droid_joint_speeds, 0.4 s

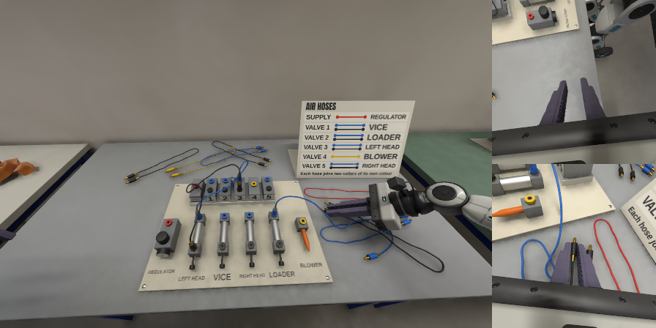R joints 44 82 -69 103 124 -40 109, 439 -295 19, 31 63 -71, 90 -44 0, 13. L joints 95 105 -80 108 114 -104 98, 273 463 198, -2 -34 -94, -100 0 2, 27. Torso joints 342. Base. Head -1 44. Camera 153 -1 515, 72 -1 -69, -1 -100 0

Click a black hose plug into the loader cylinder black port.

[0.18, 0.13, 0.20, 0.18, -0.09, -0.32, -0.15, 1.00, 0.00, 0.00, 0.00, 0.00, 0.00, 0.00, 0.00, 0.79, 0.000, 0.000, 0.000, 0.000, 0.00, 0.00]
